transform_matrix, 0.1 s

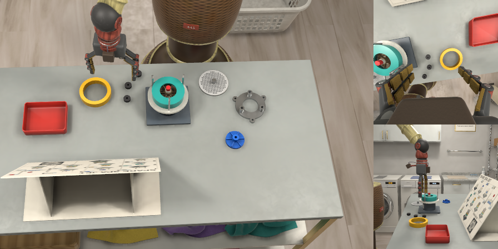R 573 -210 159, 0 -1 -100, 9 -100 1, 121. Base. Camera 1419 79 1522, -46 -2 -89, -14 99 5
matrix: 0.996 0.085 0.003 0.573 0.085 -0.996 -0.008 -0.210 0.002 0.008 -1.000 0.159; gripper: 0.121
base: 0.000 0.000 0.000

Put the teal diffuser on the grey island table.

matrix: 0.996 0.086 -0.003 0.574 0.086 -0.996 -0.001 -0.162 -0.003 0.000 -1.000 0.178
